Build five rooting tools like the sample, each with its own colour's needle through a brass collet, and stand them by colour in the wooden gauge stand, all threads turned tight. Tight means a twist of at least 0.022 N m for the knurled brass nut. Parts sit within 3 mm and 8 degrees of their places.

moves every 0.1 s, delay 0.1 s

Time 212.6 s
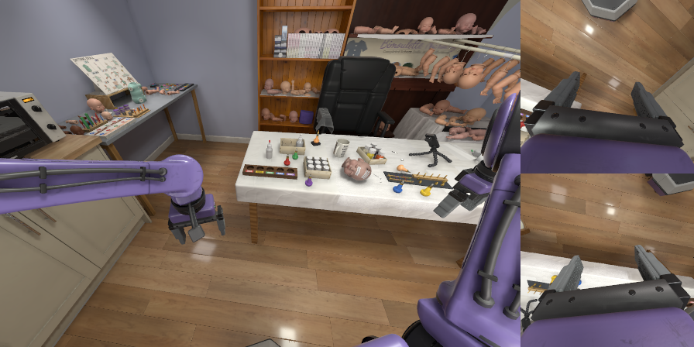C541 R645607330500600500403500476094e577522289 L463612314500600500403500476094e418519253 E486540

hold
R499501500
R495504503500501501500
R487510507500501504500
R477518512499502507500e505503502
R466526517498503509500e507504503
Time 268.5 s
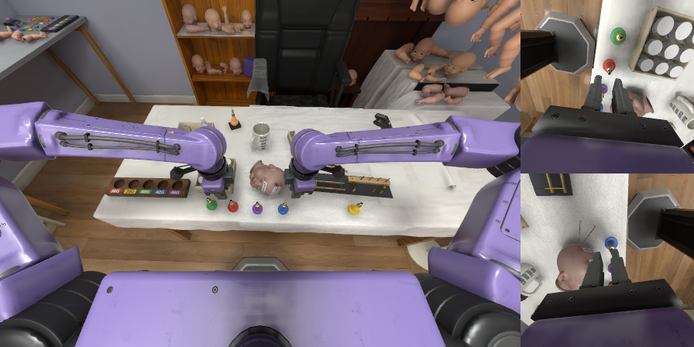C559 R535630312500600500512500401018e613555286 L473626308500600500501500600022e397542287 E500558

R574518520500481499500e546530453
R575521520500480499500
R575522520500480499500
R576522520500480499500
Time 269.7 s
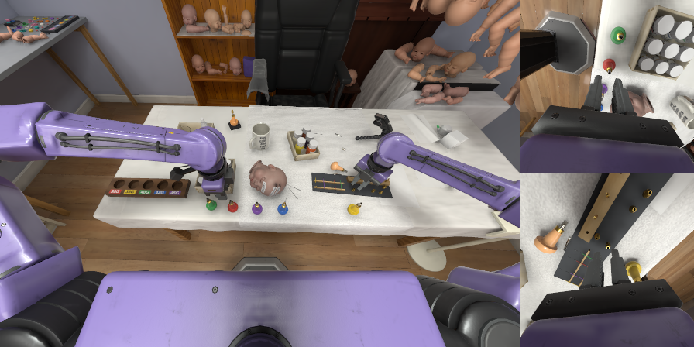C559 R596652328500600499563500422018e632572257 L473626308500600500501500600022e396543287 E500558

hold
hold
hold
R501507500
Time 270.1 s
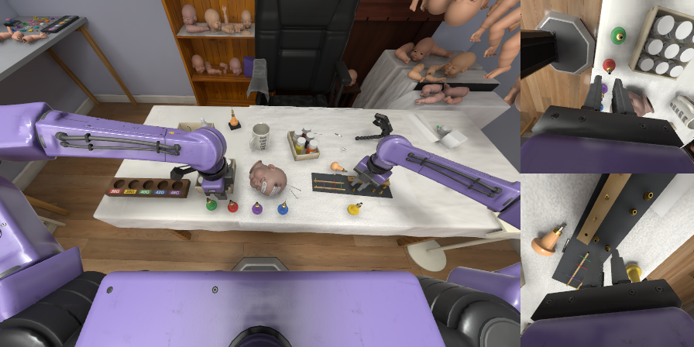C559 R597653328500600500564500423018e633572257 L473626308500600500501500600022e396543287 E500558

R501514500
R501520500
R500522500
R500520499
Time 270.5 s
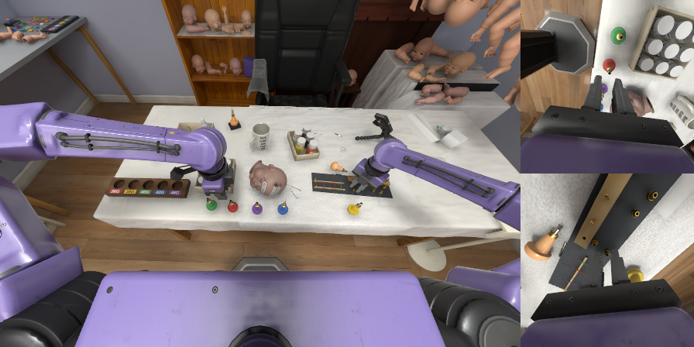C559 R597659328500600500563500423018e632573259 L473626308500600500501500600022e396542287 E500558

R500515499e499505504
R500508500e500504502
Re500503501
hold
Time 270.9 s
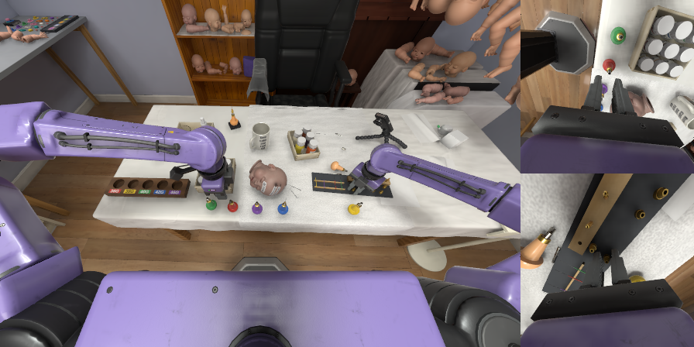C559 R597662328500600500564500423018e632573260 L473626308500600500501500600022e396542287 E500558

R500499500500500500482
hold
hold
hold
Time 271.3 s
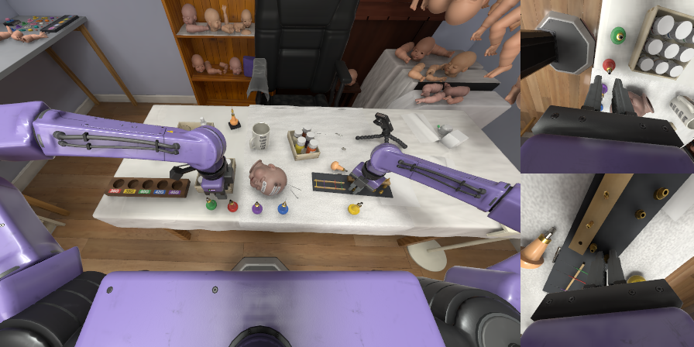C559 R597662328500600500564500423010e632573260 L473626308500600500501500600022e396542287 E500558

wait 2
R500499500
R500493500
R498486499500501500500
R490476497500504500500
R480468494500507500500
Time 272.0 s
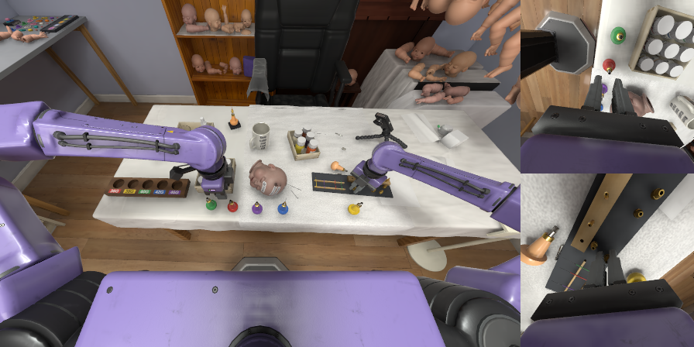C559 R596658328500600500562500422010e632572258 L473626308500600500501500600022e396542287 E500558

R464463490500513500500
R452463487499518500500
R439467483499522500500e494489518
R432471481499525500500e489487528
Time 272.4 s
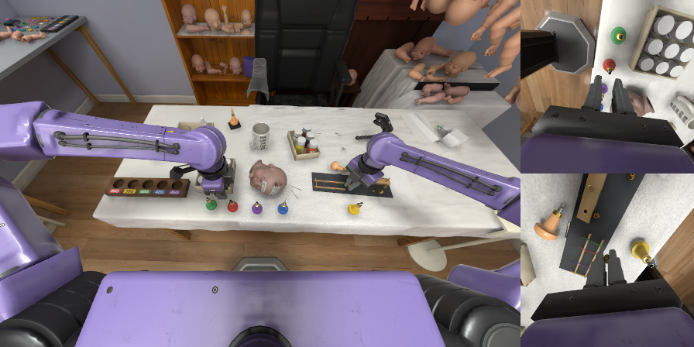C559 R581645324501600500546500411010e631569260 L473626308500600500501500600022e396542287 E500558

R428474480500526501500
R427474480500527501500
R427474480500527501500
R428474480499527500500
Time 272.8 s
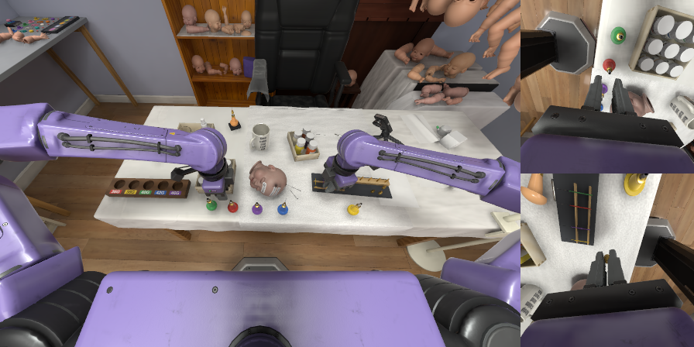C559 R555636317501600501515500401010e624563274 L473627308500600500501500600022e397543288 E500558

R429478480499526501500e457469544
R431482481500525501500e453472541
R441491483500522501500e455479534
R453499487500517501500e461485527
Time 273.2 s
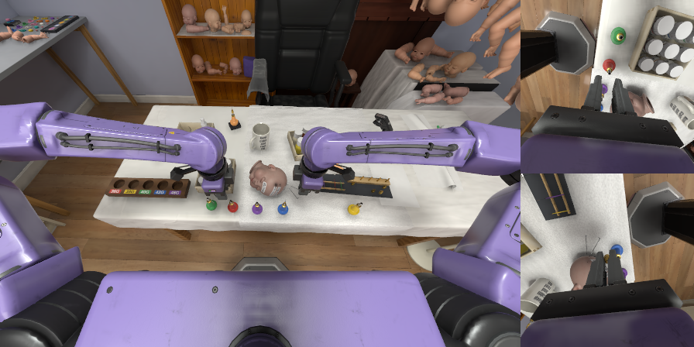C559 R531629310501600500484501401010e609552289 L473626308500600500501500600022e397542287 E500558

R470507491500511501500
R483510496500506501500
R493508498
hold
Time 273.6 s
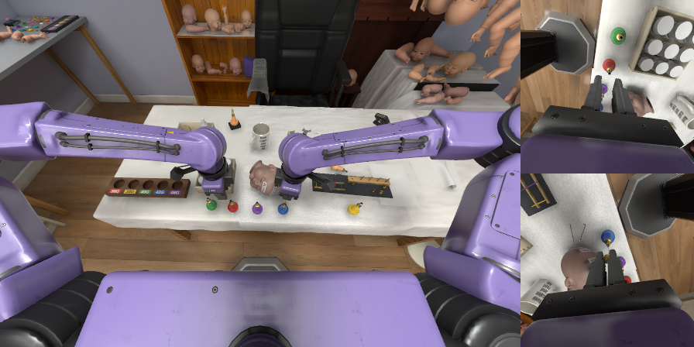C559 R523632308501600500474500404010e601550294 L473626308500600500501500600022e397542287 E500558

hold
hold
hold
R500506500
R500512500
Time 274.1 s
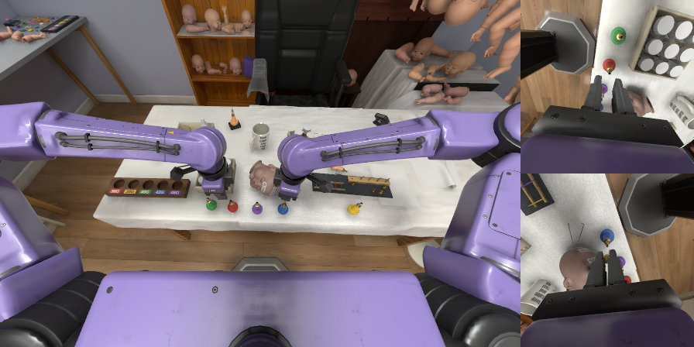C559 R523632308500600500474500404010e601551294 L473626308500600500501500600022e397542287 E500558

R500521499
R500526499e498515507
R500526500500501500500
R500522500
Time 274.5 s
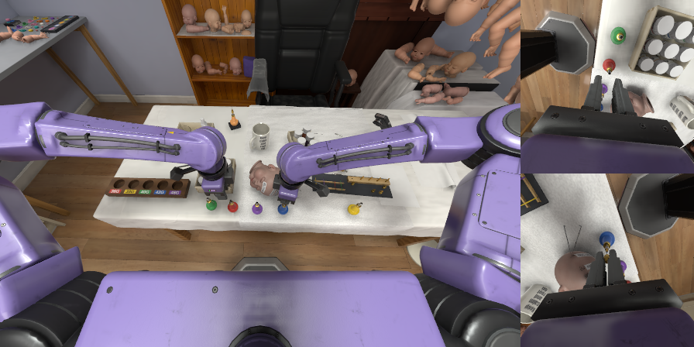C559 R523641308501600500474500404010e600555297 L473626308500600500501500600022e397542287 E500558

R500514500
R500508500500500500510
R500503500500500500506
hold
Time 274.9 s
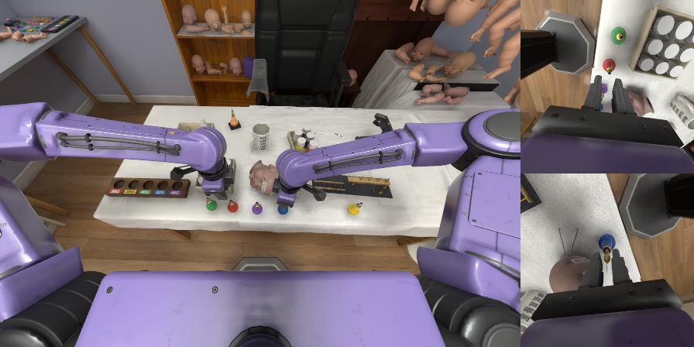C559 R523645308501600500473500404019e599557298 L473626308500600500501500600022e397543287 E500558

hold
hold
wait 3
R500501500500476500500e504509500
R501502500500452500500
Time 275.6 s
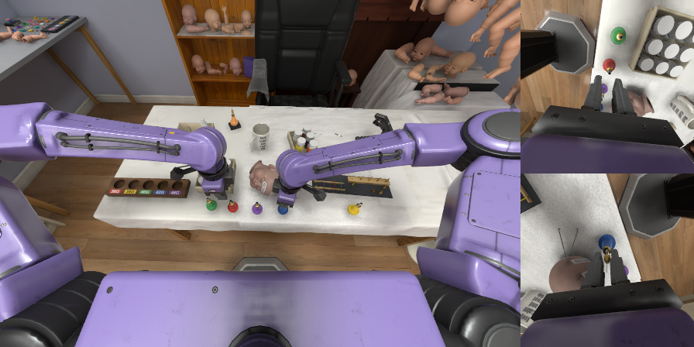C559 R523645308501600500479500402016e599558298 L473626308500600500501500600022e397543287 E500558

R501503500500436500500e506518500
R501503500500432500500
R501503500500432500500e507518499
R501503500500431500500
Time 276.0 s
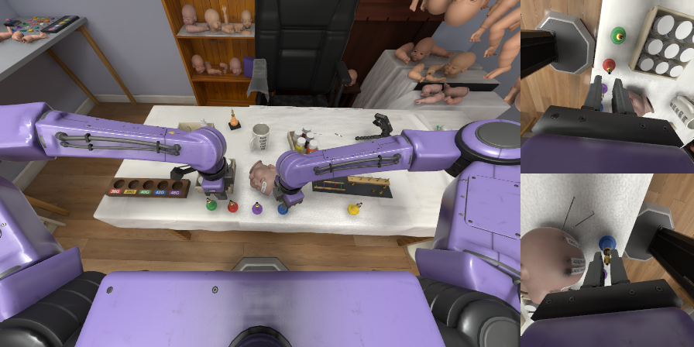C559 R523646308500600500548500412016e601562298 L473626308500600500501500600022e396543287 E500558

R501503500500432500500e507518498
R501502500500435500500
R503502500500455500500
R504501499500477500500
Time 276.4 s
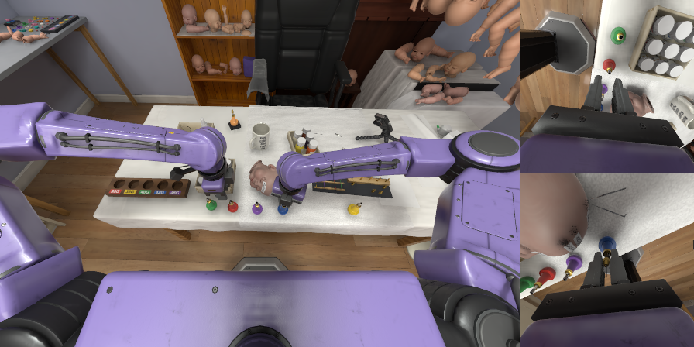C559 R524647308500600500598500480016e603569297 L473626308500600500501500600022e396543287 E500558

hold
hold
R498500500
R496500501
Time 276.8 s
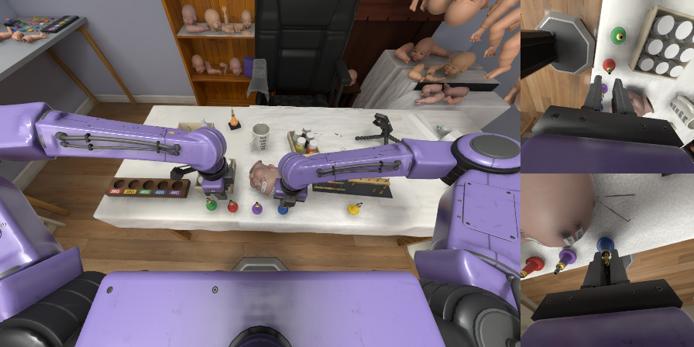C559 R524647308500600500599500486016e604569296 L473626308500600500501500600022e396542287 E500558

hold
hold
hold
hold
R500500500500522500484e500500500
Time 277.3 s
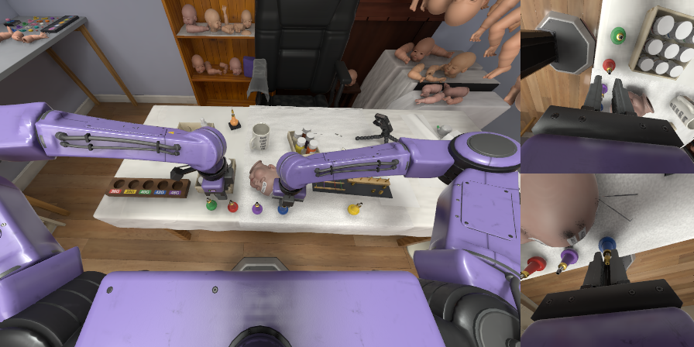C559 R523647308500600500599500486016e603569297 L473626308500600500501500600022e397542287 E500558

R500501500500545500500
R500502500500561500500
R500503500500564500500e495487502
R500503500500564500500e497490501
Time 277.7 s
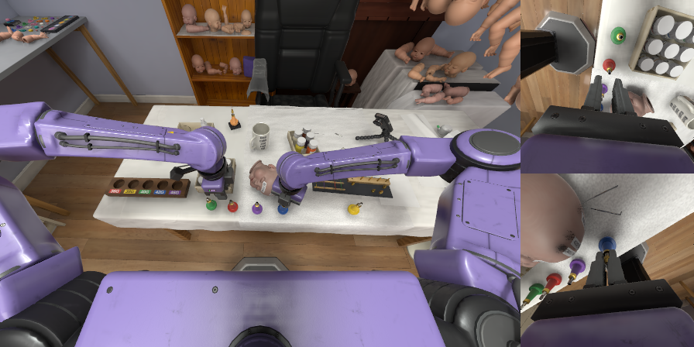C559 R523647308500600500579500438010e602565297 L473626308500600500501500600022e396542287 E500558

R500504500500564500500
R500504500500565500500e494490502
R500504500500565500500e496488501
R500504500500565500500e496489501
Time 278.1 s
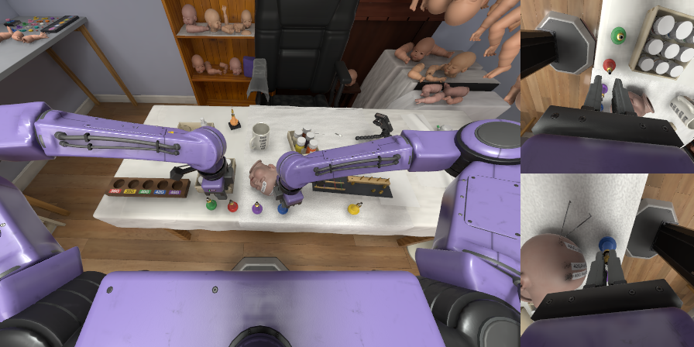C559 R523647308501600500510500401010e600561298 L473626308500600500501500600022e397542288 E500558

R500504500500564500500e494489501
R500504500500564500500e494487501
R500504500500565500500e493487501
R500504500500565500500e492486501
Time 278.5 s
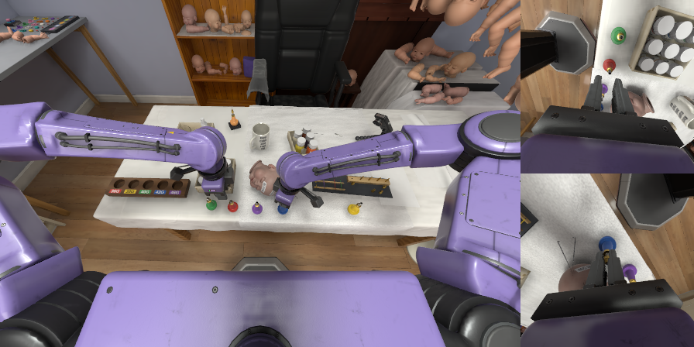C559 R523647308500600500436500423010e598556298 L473626308500600500501500600022e397542287 E500558

R500504500500565500500e491486501
R500504500500564500500e492485500
R500504500500564500500e490485500
R500504500500564500500e490486500
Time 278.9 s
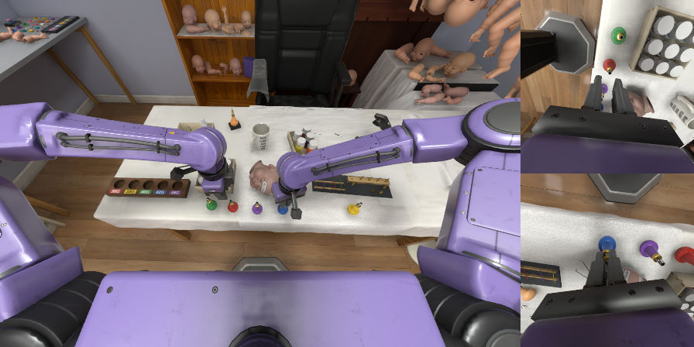C559 R523647308500600500400500493010e595550298 L473626308500600500501500600022e397543288 E500558

R500504500500565500500e490483499
R500504500500565500500e488484499
R501504500500561500500e489483498
R501503500500542500500
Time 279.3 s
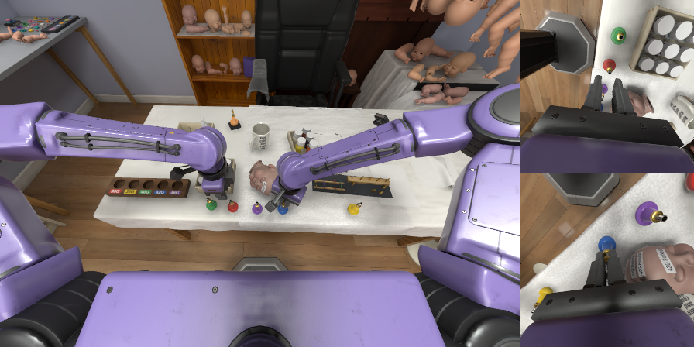C559 R523647308501600500425500566010e591544297 L473626308500600500501500600022e397542288 E500558

R500503500500521500500
hold
R500504500500501500510
R500504500500500501508
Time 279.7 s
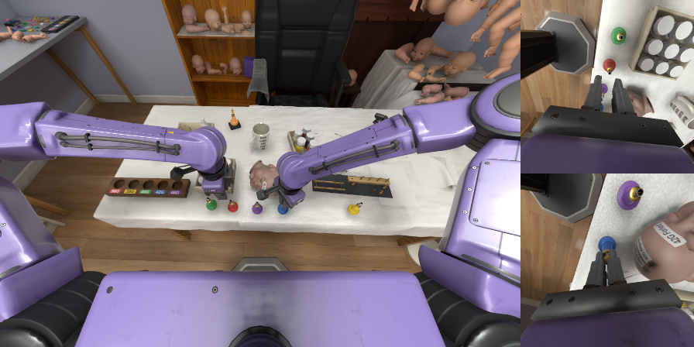C559 R523647308501600500447500585010e589542297 L473626308500600500501500600022e397542287 E500558

R500503500
hold
R500498499
R500491499
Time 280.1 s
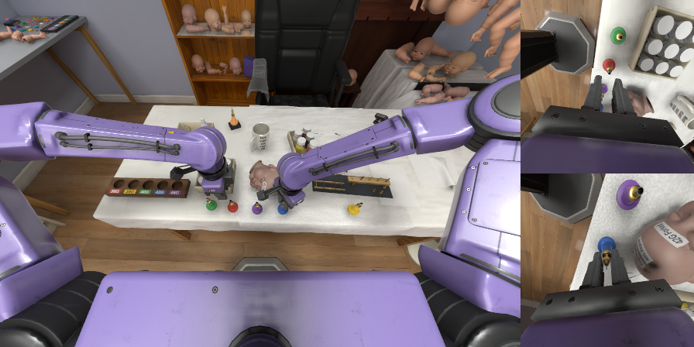C559 R523648308500600500447500585018e590542297 L473626308500600500501500600022e396542287 E500558

R500482500
R502468502499498500500e513488487
R506458505498496501496e523489482 L501500499
R516459512496490504500 L507500500
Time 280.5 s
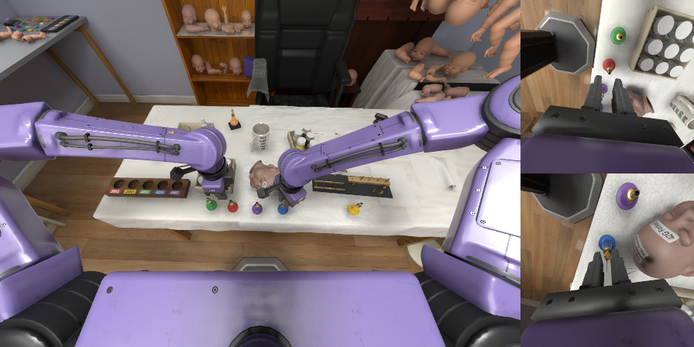C559 R524640308500600500446500584018e594539293 L473626308500600500501500600022e397542287 E500558

R528469520494484507500 L516501500
R540489530490476510500 L530502501
R550508537488471512500e542543487 L544503501e541494524
R556523539485469512500e529546496 L559505501e556496529
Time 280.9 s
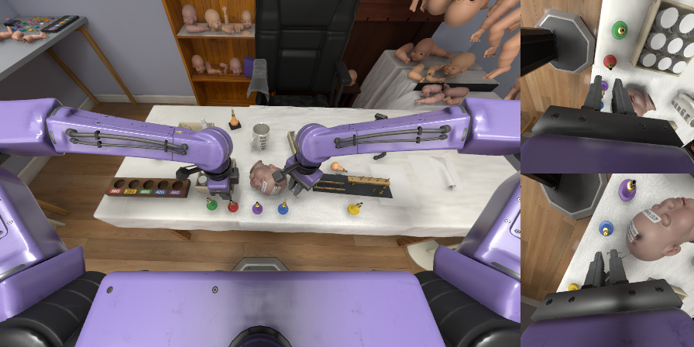C559 R532630315493599493432501573014e606543287 L478627309500600500501500600022e402541291 E500558

R559530539484468511500e513542505 L569506500e566499529
R558531538483468509500e496535515 L574506500e572502525
R556532536484468507500e484532523 L574507499e571506519
R549533532486472505500e477530527 L565508499e563509513
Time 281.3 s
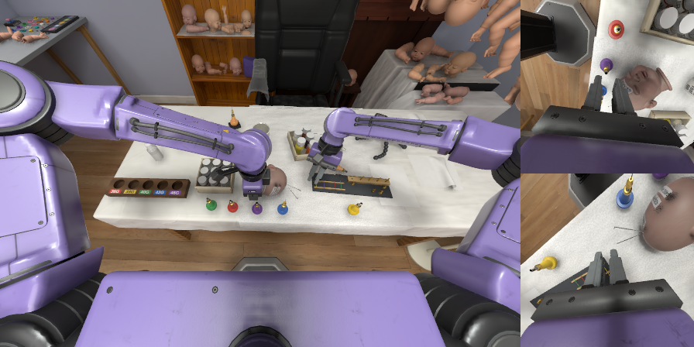C559 R554641330486593466407500538014e611561289 L503629308499600500501500600022e430541302 E500558

R539534526488477503500e474529526 L554509499e552511508
R525530517492485501500 L537508500e535509504
R513523509496491499500 L523507500e522508502
R504512504 L511504500e510505501
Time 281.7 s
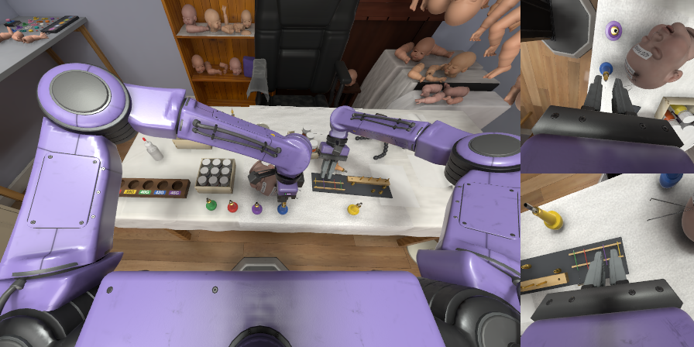C559 R568652338493586450401499513014e603570297 L521632308499600499501501600022e445544303 E500558

R501505501
hold
hold
hold
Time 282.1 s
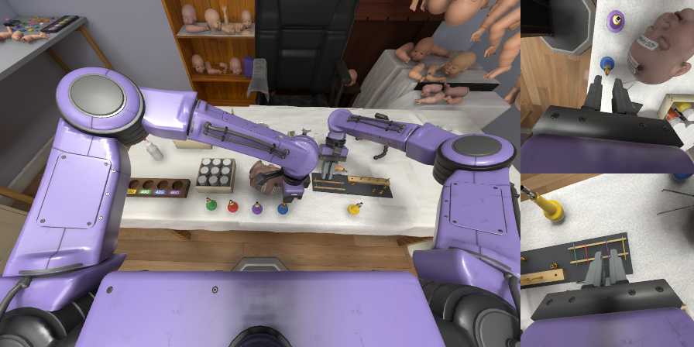C559 R569654339495586450401500511014e603570297 L523632308500600500501500600022e446544304 E500558

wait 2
R500505501
R500511502500501500500
R500517502
R500518501 L499500501
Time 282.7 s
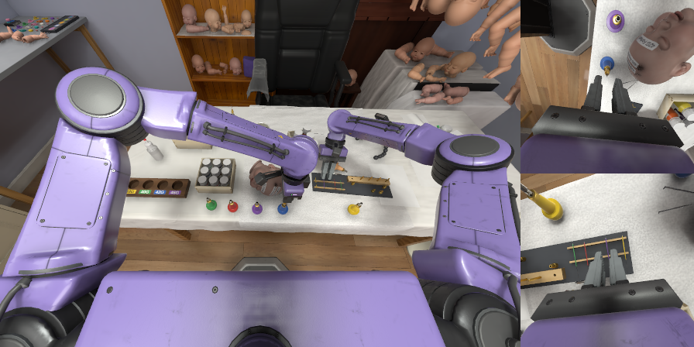C559 R569657339495587450401501511014e601572298 L523632308500600500501500600022e446544304 E500558

R500513500
hold
hold
R500500500500500500486
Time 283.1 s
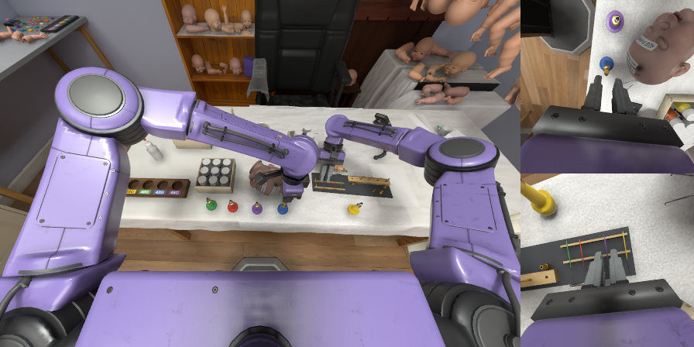C559 R569661339495586450401501512014e601574299 L523632308500600500501500600022e446544304 E500558

hold
hold
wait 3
R500498500 L500501500
R500492499501500500500 L500508500
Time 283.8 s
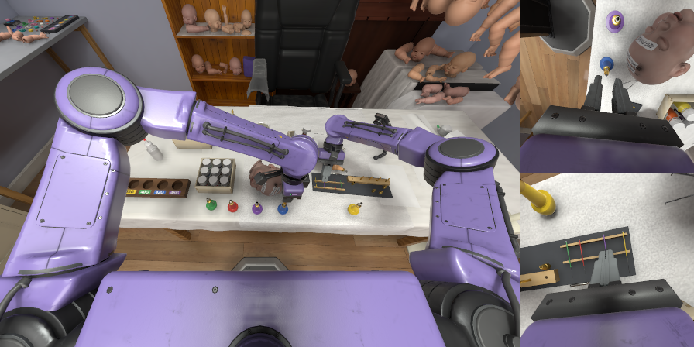C559 R569661339495586450401501512000e601574299 L523632308500600500501500600022e446544304 E500558

R500484499504500500500 L501517500
R500477498511499499500 L501527499
R501473496520498498500e535476472 L500532499e508517506
R502476492529492499500e545479460 L500529499e506516505
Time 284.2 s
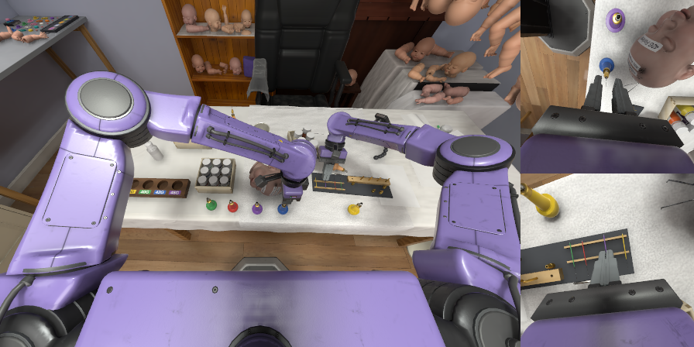C559 R569655339496590457401501511000e607567294 L523639308500600500501500600022e448548305 E500558

R502480488534483500500e548487451 L499522499e504513504
R501482482530467503500e542494451 L500512499
R499480475521454504500e535502454
R499479469511443503500e527505460
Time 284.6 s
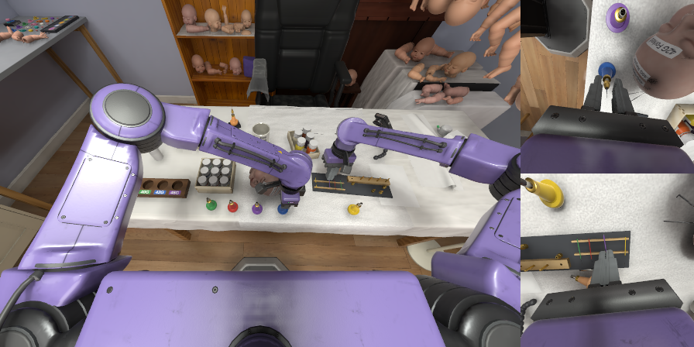C559 R570648334500600493401499484000e623564277 L523646308500600500501500600022e449552306 E500558

R500478465505439502500e522507463 L500500501500500500478
R499479465505439505500e522510457
R498480467507443511500 L500500500
R495483471511452521500
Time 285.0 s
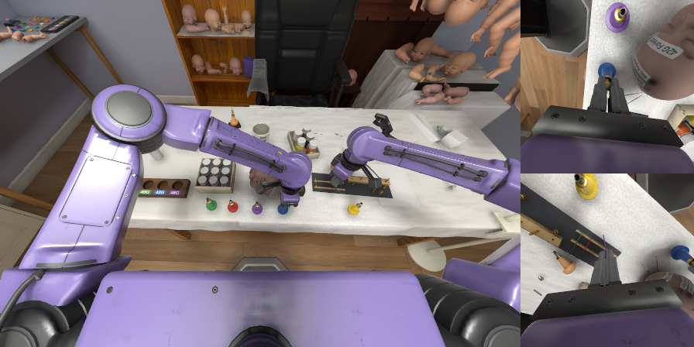C559 R569640322496600503437500422000e631568261 L523646308500600500501500600010e449552306 E500558

R492484476514463532500 L500499500
R490484479514475540500 L498491500501498500500
R490483481512484544500e502526430 L495481501501496500500
R491482482510492545500e496521439 L487464503500489500500
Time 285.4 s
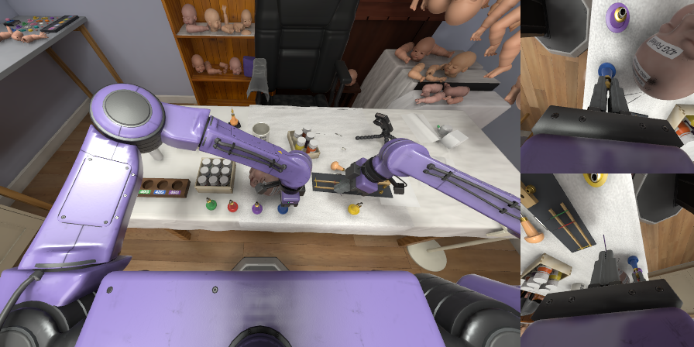C559 R566634314455589510477499403000e635578235 L523645308500600500500500600010e448549305 E500558

R493482484509497543500 L476451505499480500500
R495485488507500534500 L463445508500469500500e460459482
R495488492505500524500 L452448509500459500500e453458475
R490493496 L440460511500449501500e449462471
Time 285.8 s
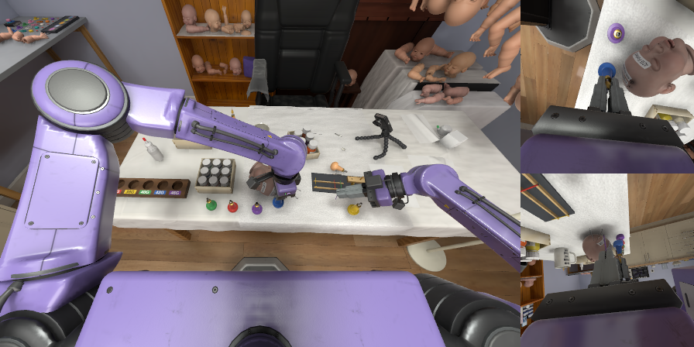C559 R564628308419557515481500402000e632584220 L514629310501600501473499596010e435536300 E500558

R482497498501500505500 L432474514499442500500
R467500499 L426488515499438500500
R452501500 L424496515499436500500e455479464
R437500500 L423501515499434501500e459484465
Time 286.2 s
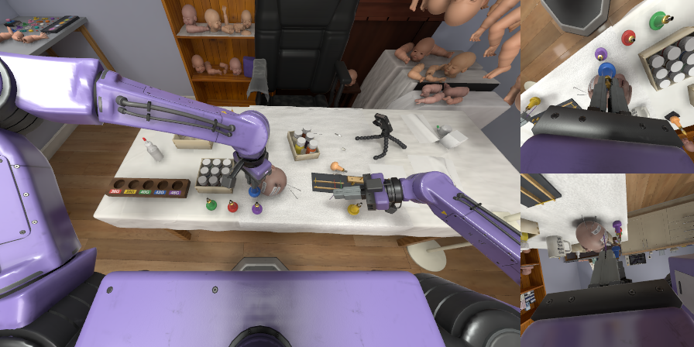C559 R556627308415550516481500402000e633584223 L490620315501600501417500556010e417526288 E500558

R427500500 L423504515499434501500e464488465
R422500500 L423506516499434501500e469489466
R421500500 L423507515500434500500e475491467
R423501500 L424508515500435501500e480492471
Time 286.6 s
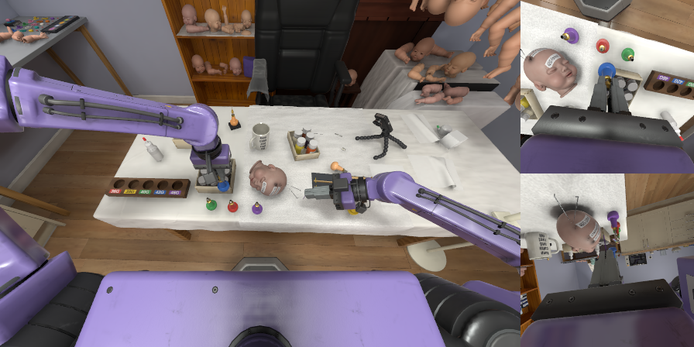C559 R531627308415550516481500402000e635574247 L463621321500600500402500478010e405522276 E500558

R426503500 L425509515500436501500e486493476
R436507499 L425512515500436501500e491495482
R448511500 L424514516500435501500e495496487
R466514500e449465552 L423515515500434501500e497498494
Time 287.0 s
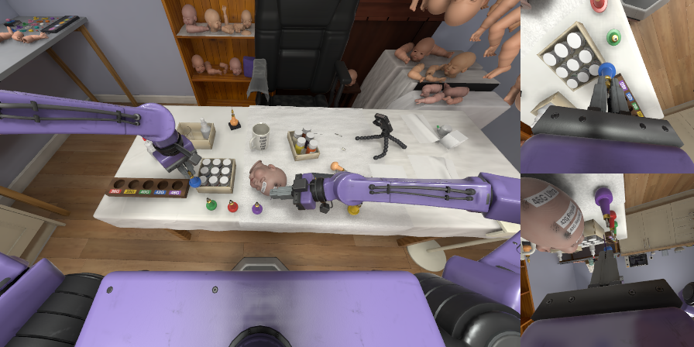C559 R508628308415550516481499402000e624562273 L440624326501600500439500421010e401520269 E500558

R481514500e465482531 L423515515500435501500e499500500
R493510499e482493515 L430519514500441501500e500504507
Re493498506 L440523512500449501500e500509513
L458524509500464501500e500510515
